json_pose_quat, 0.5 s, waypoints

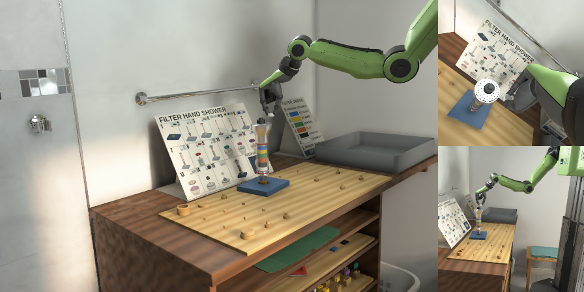R 626 -308 263, 0 0 -100, 90 -43 0, 6, tips 16 32 124, 16 61 126, 7 45 64, -10 42 57. Base. Camera 414 963 427, 29 -93 -21, -96 -29 -6
{"arm": {"position": [0.626, -0.308, 0.263], "rotation": [0.000, -0.844, -0.536, 0.001], "gripper": 0.006, "thumb": [0.016, 0.032, 0.124], "index": [0.016, 0.061, 0.126], "middle": [0.007, 0.045, 0.064], "ring": [-0.010, 0.042, 0.057]}, "base": [0.000, 0.000, 0.000]}

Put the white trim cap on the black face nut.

{"arm": {"position": [0.643, -0.294, 0.273], "rotation": [0.001, -0.831, -0.556, 0.000], "gripper": 0.000, "thumb": [0.016, 0.040, 0.122], "index": [0.017, 0.053, 0.124], "ring": [-0.010, 0.042, 0.058]}, "base": [0.000, 0.000, -0.001]}
